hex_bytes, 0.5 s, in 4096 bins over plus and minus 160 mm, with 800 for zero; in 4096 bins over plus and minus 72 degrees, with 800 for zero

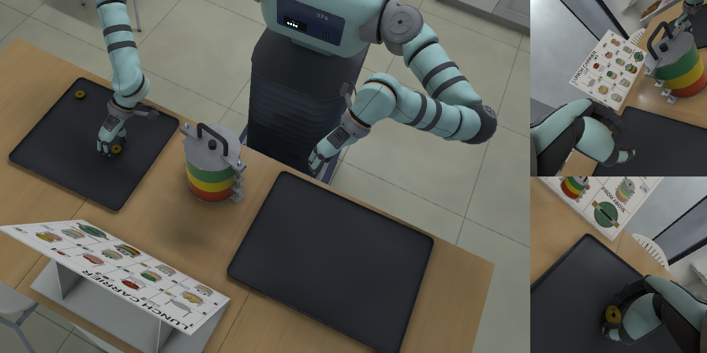R -311 1105 696, 0 100 0, -69 0 -72, 22, tips 12 21 104, 20 55 105, 6 55 105. L 200 901 552, 0 100 0, 77 0 64, 22, tips 13 -22 105, 21 -56 105, 6 -57 106. Base. Camera 1125, 7 87 49, 100 -8 0

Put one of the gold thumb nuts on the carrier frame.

8607D23D7800800800EE37FC8207F17FC7E87F38047E97FB800800800800800800B7F800800800800800800800800800800800800
